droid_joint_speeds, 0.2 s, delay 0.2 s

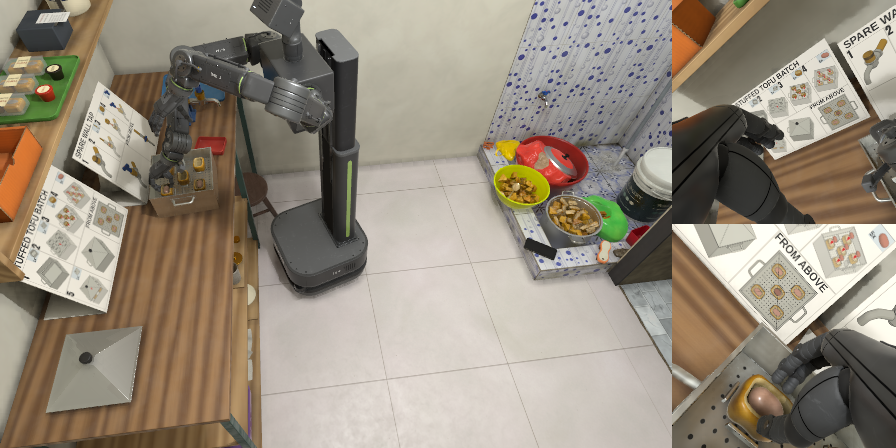R joints 96 4 -118 80 61 -65 100, 592 33 106, 1 0 -100, 98 -17 1, 29, tips 13 19 105, 20 61 105, 6 60 106, -8 35 53, -18 33 47. L joints 151 39 -122 108 104 -70 62, 488 143 436, 0 0 -100, -100 0 0, 81, tips 13 10 103, 18 -89 104, 3 -90 105, -11 -90 102, -24 -88 86. Torso joints 741. Base. Camera 476 1242 1266, -25 -55 -80, -91 42 0

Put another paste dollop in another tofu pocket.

[0.07, 0.05, 0.04, 0.05, 0.06, -0.04, -0.06, 0.63, 0.000, 0.000, 0.000, 0.000, 0.000, 0.000, 0.000, 0.000, 0.000, 0.000, -0.002, 0.007, -0.001, 0.000, 0.005, 0.00, 0.00, 0.00, 0.00, 0.00, 0.00, 0.00, 0.00, 0.000, 0.000, 0.000, 0.000, 0.000, 0.000, 0.000, 0.000, 0.000, 0.000, 0.000, 0.000, 0.000, 0.000, 0.000, 0.000, 0.000, 0.000, 0.00]
